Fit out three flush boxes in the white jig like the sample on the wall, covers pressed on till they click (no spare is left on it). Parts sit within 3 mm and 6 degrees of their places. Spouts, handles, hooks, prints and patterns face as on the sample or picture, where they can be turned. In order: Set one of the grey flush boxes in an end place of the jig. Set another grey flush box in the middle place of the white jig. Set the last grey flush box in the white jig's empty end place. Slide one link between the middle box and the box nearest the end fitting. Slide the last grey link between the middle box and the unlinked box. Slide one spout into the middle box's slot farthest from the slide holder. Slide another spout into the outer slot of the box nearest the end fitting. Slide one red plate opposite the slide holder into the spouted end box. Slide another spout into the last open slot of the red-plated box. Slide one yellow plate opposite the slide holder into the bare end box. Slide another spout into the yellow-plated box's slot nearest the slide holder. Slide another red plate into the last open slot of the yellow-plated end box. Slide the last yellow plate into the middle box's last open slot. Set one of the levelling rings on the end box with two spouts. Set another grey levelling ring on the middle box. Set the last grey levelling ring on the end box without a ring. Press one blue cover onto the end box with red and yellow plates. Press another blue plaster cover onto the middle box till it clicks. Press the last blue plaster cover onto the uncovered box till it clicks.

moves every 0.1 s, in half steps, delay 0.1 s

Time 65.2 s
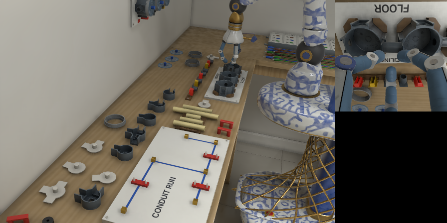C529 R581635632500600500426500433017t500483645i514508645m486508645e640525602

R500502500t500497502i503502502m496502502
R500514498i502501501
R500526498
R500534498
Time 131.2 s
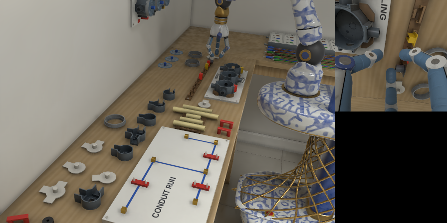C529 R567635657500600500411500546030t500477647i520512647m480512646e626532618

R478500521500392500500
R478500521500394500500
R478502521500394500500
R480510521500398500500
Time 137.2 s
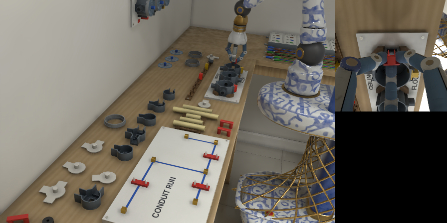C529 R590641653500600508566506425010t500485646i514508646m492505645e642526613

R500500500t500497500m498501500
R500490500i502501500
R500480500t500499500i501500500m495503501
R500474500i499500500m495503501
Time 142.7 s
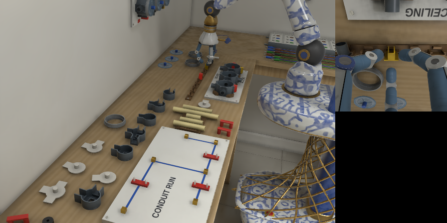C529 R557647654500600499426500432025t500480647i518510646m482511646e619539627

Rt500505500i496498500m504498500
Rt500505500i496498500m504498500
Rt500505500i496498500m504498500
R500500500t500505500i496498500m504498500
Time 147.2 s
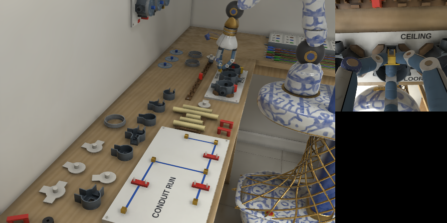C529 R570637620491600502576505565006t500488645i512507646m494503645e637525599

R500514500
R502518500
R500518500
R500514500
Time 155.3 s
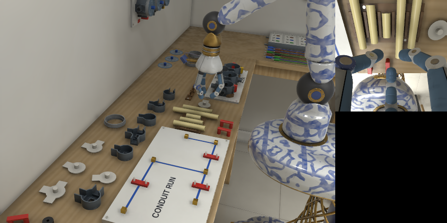C529 R542629529499600500574500567028t500478647i519511647m481511647e609525507

B500522500
B501515500
B500509500
hold
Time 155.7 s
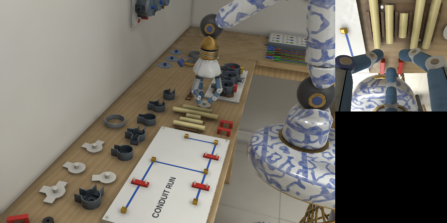C529 R539629522499600500574500567028t500478647i519511647m481511647e607525501

hold
hold
hold
hold
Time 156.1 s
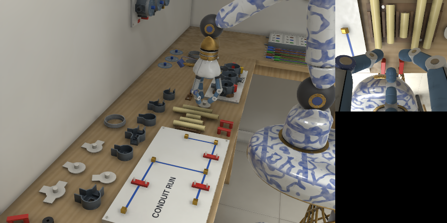C529 R540629522499600500574500567028t500478647i519511647m481511647e607525501

R465502499500474500500t500497500i503502500m497502500
R426506500500448500500t500491500i508505500m492504500
R393512499500424500500t500486500i512507500m488507500
R377512500500412500500t500483500i515509500m485508500
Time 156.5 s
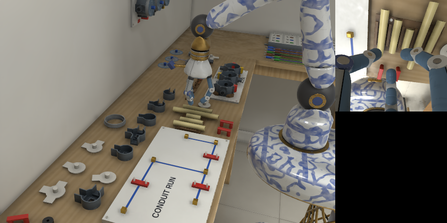C529 R527630522500600500549500587043t500470647i525515647m475515647e596528503

R369512500500404500500t500482499i516509500m484509500
R365514499500402500500t500483500i516509500m484509500
R367514499500402502500
R367514499500404502500
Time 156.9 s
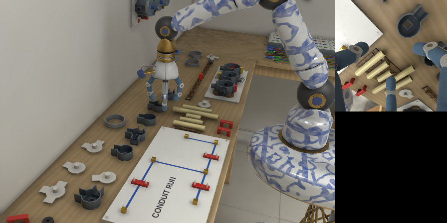C529 R496633521500600500473500596086t500449647i544525647m456525647e574540510

R365514499500402502500
R367516499500404502500
R385522499498416502500
R403530499498432502500
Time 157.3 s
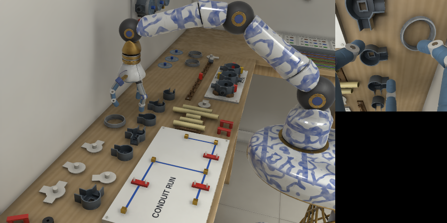C529 R473636520501600500425501566088t500448647i545526647m455526647e553564513

R431540501500450502500
R463554500502474502500
R488548501500490502500
R498524500
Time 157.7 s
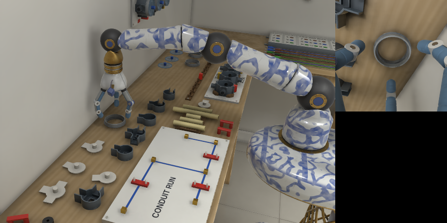C529 R463646520500600500411500546088t500448647i545526647m455526647e544581512

hold
hold
R500500500
R500512502t500504500i496498500m504498500
R499534506502500502500
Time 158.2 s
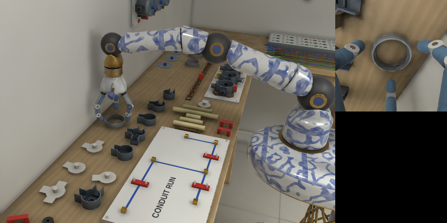C529 R463647520500600499411500546088t500448647i545526647m455526647e544581512

R500540508i496498500m504498500
Rt500504499i496497500m504498500
Rt500505499i496497500m504497500
R500500500i496497500m504497500
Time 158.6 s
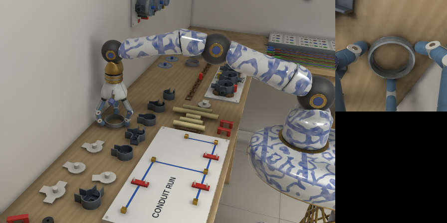C529 R463653521499600501411499546078t500453647i541523647m459524647e544581513

Rt500505500i496498500m504497500
R500500500t500505500i495498500m505498500
Rt500505500i495498500m505498500
Rt500502500i496498499m504498499
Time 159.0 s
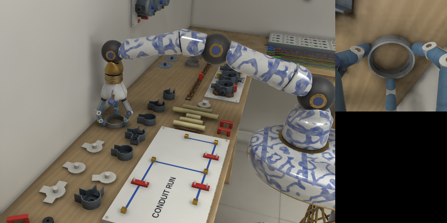C529 R463653521499600501411499546069t500458647i537522647m463521647e544581513

Rt500507499i490494498m510494498
Rt500512497i483490495m517490495
Rt500513497i482490495m518490495
R500482500
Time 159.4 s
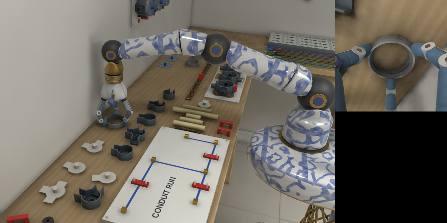C529 R463653521499600501411499546066t500459646i536520646m464520646e544581513

R500452500
R502426502
R509416504500498500500
R526426517500492498500
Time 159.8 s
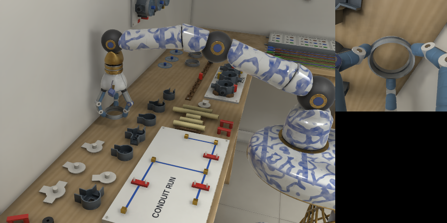C529 R464639522499600501411499546066t500459646i536520646m464520646e545578512

R555452537500482498500
R581474554500474498500e576394549
R602486562500468500500
R611496566500466500500
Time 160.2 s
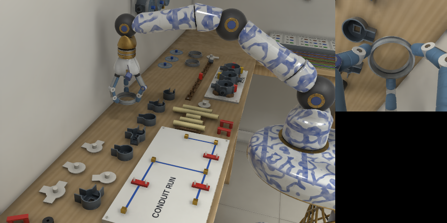C529 R479633532499600501404499530066t500459646i536520646m464520646e559558521

R614500569498464498500
R614500571499464496500
R612500570499464496500
R614500569500464498500
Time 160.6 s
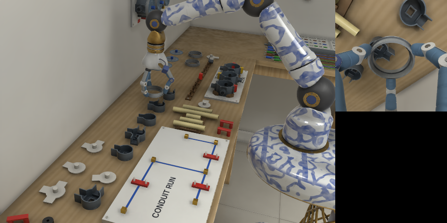C529 R502633547499600501400499504066t500459646i536520646m464520646e577544527

R614500571500464498500
R612500570499464496500
R612500570499464496500
R612500570500464498500
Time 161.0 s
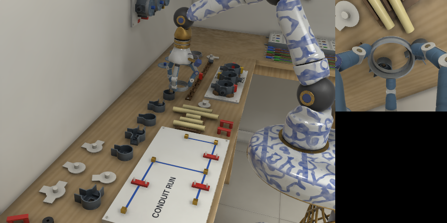C529 R525633562499600500403499477066t500459646i536520646m464520646e593537530

R614500571500464498500
R612500570500464498500
R612500570500464498500e557490510
R610500570500464498500
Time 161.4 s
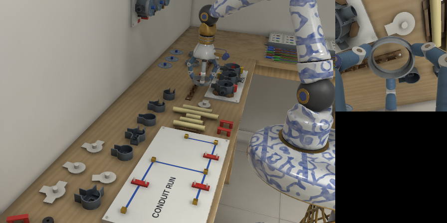C529 R552633579499600500413499450066t500459646i536520646m464520646e606533532

R607504569500464498500
R595514559500468498500
R569528542502478500500
R543534527502486500500
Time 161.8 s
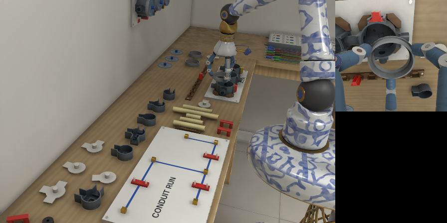C529 R568636590499600500424499435066t500459646i536520646m464520646e614534535

R519520512
R507506503500498498500
hold
hold
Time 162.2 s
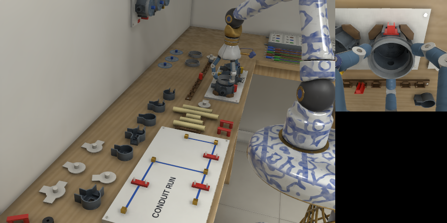C529 R571639592500600500426500432066t500459646i536520646m464520646e615535537

R498506500
R498514502498500500500
R498518502
R500516502
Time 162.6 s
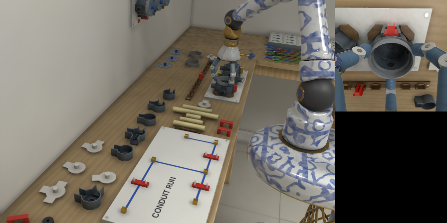C529 R570641592500600499427499432066t500459646i536520646m464520646e614536539

R500518500
R500524500
R500520500500500500500
hold
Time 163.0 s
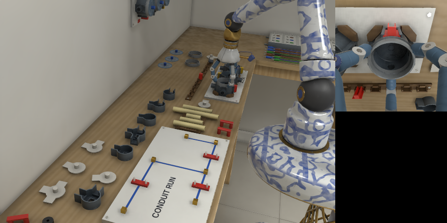C529 R570642592499600500426499432066t500459646i536520646m465520646e614536539

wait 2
R500510498t500506499i491495499m509495499
R500506500t500499500i500500501m501500500
R502504500i501501500m499501500
Rt500499500i501501500m499501500
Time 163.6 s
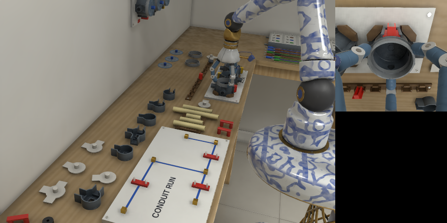C529 R571642592499600499426499432069t500458646i538521646m463521646e614536539

Rt500498500i501501500m499501500
Rt500497500i502501500m498501500
Rt500491500i507504500m493504500
R500500500t500491500i507505500m492505500
R500488500t500494500
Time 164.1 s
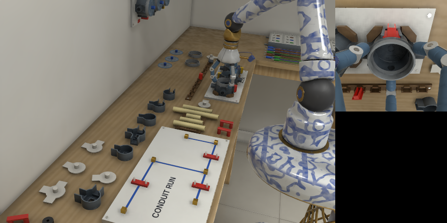C529 R571643592499600499426499432080t500452646i542523646m459524646e614536539

R500474500t500499500i501501500m498501500
R500466498
R500466500t500501501m501499501
R500478500
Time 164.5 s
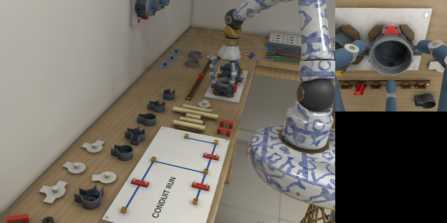C529 R571637592499600499426499432087t500449646i545526646m455526646e615534536

hold
hold
hold
R500486500
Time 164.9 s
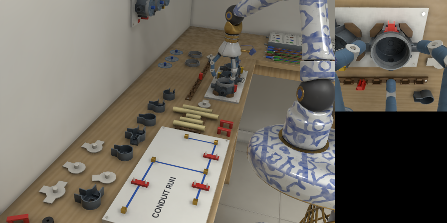C529 R571636592499600499426499432086t500449647i544526646m456525647e615534536

R500470500
R500466500
R500472500
R498482500
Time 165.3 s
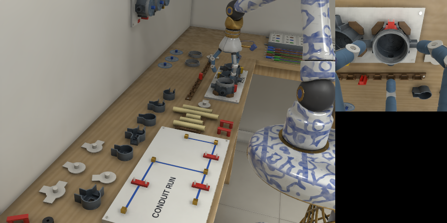C529 R571630592499600499426499432086t500449647i544525646m456525647e615533533

hold
R500500500
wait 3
B500499500
B500495500
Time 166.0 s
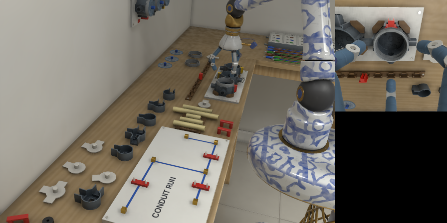C529 R571629592499600499427499432086t500449647i544525646m456525647e616532533

B500489500
B500483500
B500478500
B500472500
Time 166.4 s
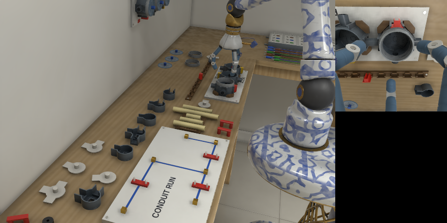C529 R572629597499600499427499432086t500449647i544525646m456525647e617532539

B500467500
B500463500
B500459500
B500454500
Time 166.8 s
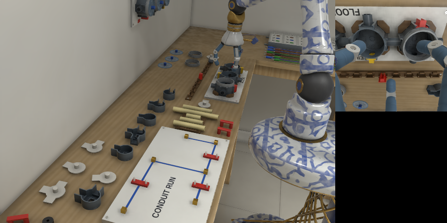C529 R576629610499600499427499432086t500449647i544525646m456525647e622532554

B500450500
B500448500
B500447500
B500444500
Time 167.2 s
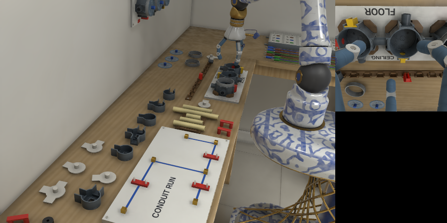C529 R582629631499600499427499432086t500449647i544525646m456525647e628532575

B500442500
B500442500
B500442500
B500442500
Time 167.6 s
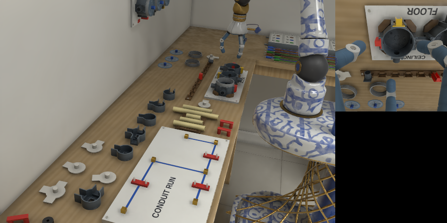C529 R589629654499600499427499432086t500449647i544525646m456525647e635532598

B500443500
B500445500
B500448500
B500451500
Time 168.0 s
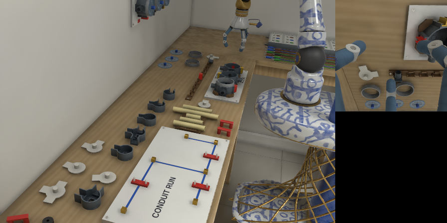C529 R596629676499600499427499432086t500449647i544525646m456525647e642532620

B500454500
B500458500
B500462500
B500466500
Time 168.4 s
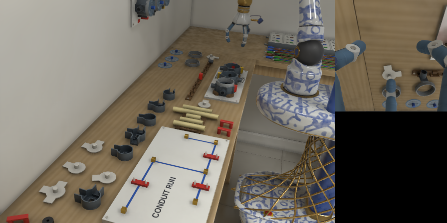C529 R602629694499600499427499432086t500449647i544525646m456525647e647532637

B500472500
B500478500
B500483500
B500488500
